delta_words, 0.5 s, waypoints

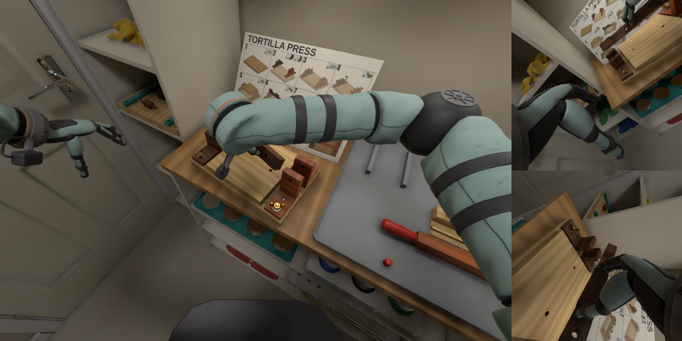R -21 355 360, 42 86 29, -60 2 80, 67, tips 13 2 105, 21 81 106, 6 81 105. L -331 330 296, 1 100 1, -37 1 -93, 81, tips 13 10 103, 20 -88 105, 5 -90 105. Base. Camera 508, 0 79 61, 100 0 0

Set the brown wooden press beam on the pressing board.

R right 13 down 2 away 24 tipnear 17 ccw 8 tipleft 22 close 15t502534496i498482501m499483499 L right 1 tipaway 0t500500500i499499500m500501500 B500500500
